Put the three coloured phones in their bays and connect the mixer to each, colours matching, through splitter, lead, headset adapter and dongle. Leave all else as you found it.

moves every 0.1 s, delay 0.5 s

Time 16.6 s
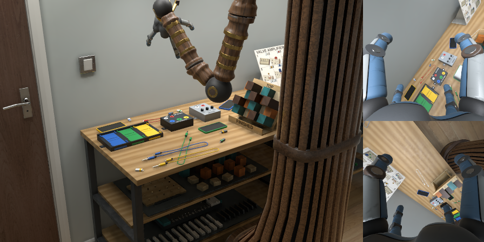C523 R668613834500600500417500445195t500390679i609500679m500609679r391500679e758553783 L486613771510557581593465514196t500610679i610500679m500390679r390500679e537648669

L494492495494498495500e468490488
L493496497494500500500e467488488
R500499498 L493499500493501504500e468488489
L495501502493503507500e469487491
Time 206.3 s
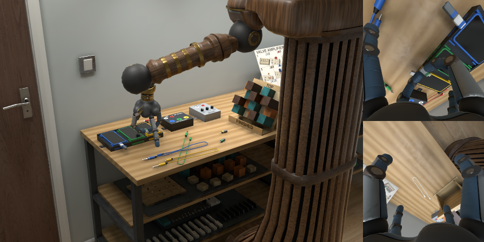C523 R668666834500600500417500445195t500390679i609500679m500609679r391500679e758606783 L455722728494599511411499454011t500515664i633500667m500485664r367500667e460621623

L499506502
L500504500
L500503500501500501500
hold
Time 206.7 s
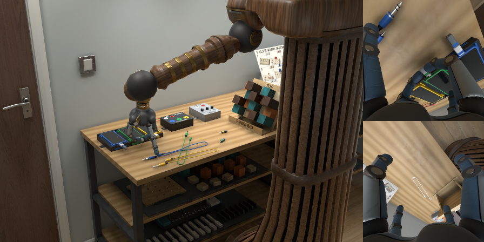C523 R668666834500600500417500445195t500390679i609500679m500609679r391500679e758606783 L451728720493599511417500444011t500515664i633500667m500485664r367500667e465624614

hold
hold
hold
hold
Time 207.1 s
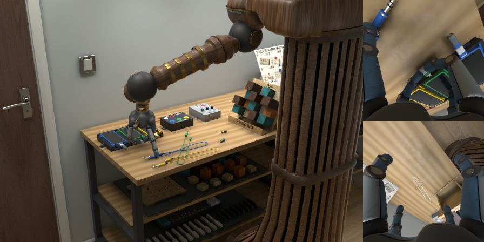C523 R668666834500600500417500445195t500390679i609500679m500609679r391500679e758606783 L451731721493599509417500444011t500515664i636499665m500485664r367500667e464626616

hold
L499501500
L498501501
L497501501
L498501501
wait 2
